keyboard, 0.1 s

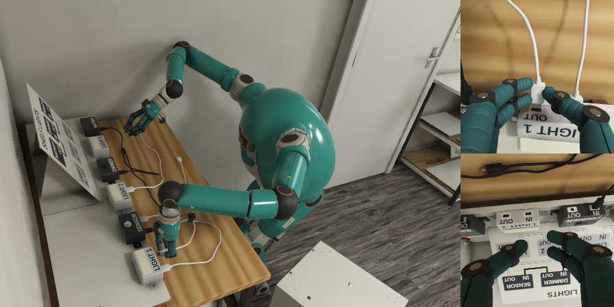R -292 833 1278, -68 62 -41, 48 -5 -88, 24, tips 0 -21 146, 12 20 147, -12 20 147. L -77 912 764, -4 100 5, 47 7 -88, 11, tips 0 15 144, 12 -13 146, -12 -13 146. Base. Camera 985, 7 57 82, 99 -13 0

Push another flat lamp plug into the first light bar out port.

L> a1 f2 x11
